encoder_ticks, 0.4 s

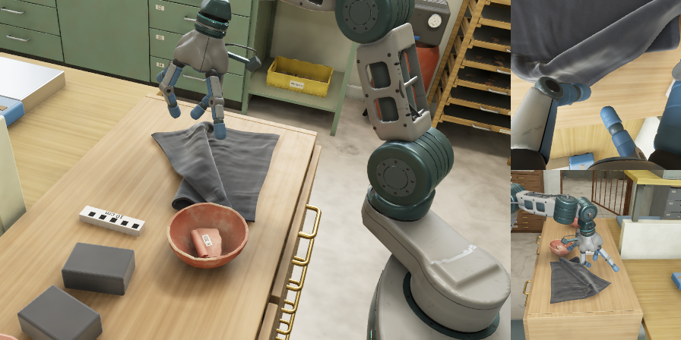R joints 46 -21 23 77 -49 69 -26, 604 -183 108, 17 22 -96, 64 72 28, 25, tips 0 -22 158, 124 0 138, 0 22 157, -124 0 138. Torso joints 532. Camera 313 588 578, 14 -79 -59, -96 -25 11
2574,1812,2312,2927,1487,2834,1751,25,0,-22,158,124,0,138,0,22,157,-124,0,138,532

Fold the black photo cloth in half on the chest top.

2346,2052,2531,2612,1578,3035,1681,25,0,-22,158,124,0,138,0,21,157,-124,0,138,531
